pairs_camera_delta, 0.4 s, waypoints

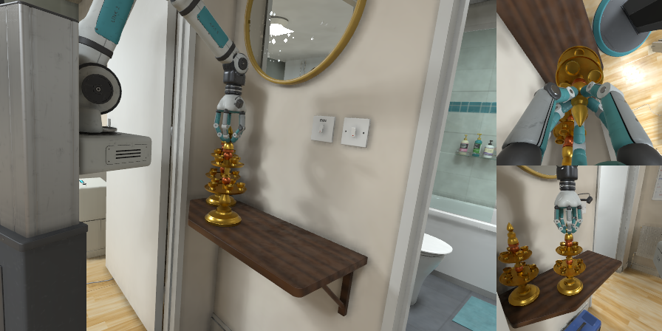R -66 -98 1039, -9 98 16, -79 -17 59, 22, tips 0 -17 146, 17 -6 146, 12 15 146, -12 16 146, -18 -5 146. Base. Camera 384, 9 -98 -16

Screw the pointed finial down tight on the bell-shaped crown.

position x=+0 y=-1 z=+0 rotation rx=-4.5 ry=+48.8 rz=+7.9 grip=-15 thumb thumb_x=+0 thumb_y=+10 thumb_z=-5 index index_x=-13 index_y=+7 index_z=-7 middle middle_x=-9 middle_y=-10 middle_z=-7 ring ring_x=+8 ring_y=-12 ring_z=-7 little little_x=+13 little_y=+3 little_z=-8 | base forward=+0 left=+0 turn_left=+0.0
